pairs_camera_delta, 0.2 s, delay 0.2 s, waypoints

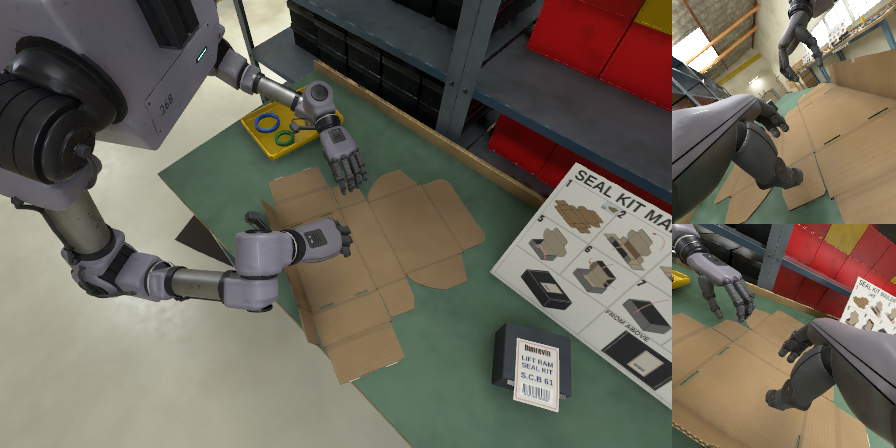R -29 42 826, 6 29 95, 88 -47 9, 53, tips 16 13 125, 24 82 126, 5 81 126, -14 80 122, -35 79 109. L 15 -105 979, 22 83 51, -31 -44 85, 59, tips 15 -10 124, 24 -84 125, 5 -84 125, -14 -84 122, -36 -85 110. Base. Camera 841, -6 -52 -85

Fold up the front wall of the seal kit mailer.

R: position x=-80 y=+28 z=-11 rotation rx=-2.1 ry=+15.2 rz=-5.5 grip=-12 thumb thumb_x=+0 thumb_y=+4 thumb_z=+0 index index_x=+0 index_y=-6 index_z=+0 middle middle_x=+0 middle_y=-4 middle_z=+0 ring ring_x=+0 ring_y=-2 ring_z=+0 little little_x=+0 little_y=+0 little_z=+0 | L: position x=+1 y=+48 z=-18 rotation rx=+12.2 ry=-0.9 rz=+12.2 grip=-1 thumb thumb_x=+0 thumb_y=+0 thumb_z=+0 index index_x=+0 index_y=+0 index_z=+0 middle middle_x=+0 middle_y=+0 middle_z=+0 ring ring_x=+0 ring_y=+0 ring_z=+0 little little_x=+0 little_y=+1 little_z=+0 | base forward=+0 left=+0 turn_left=+0.0
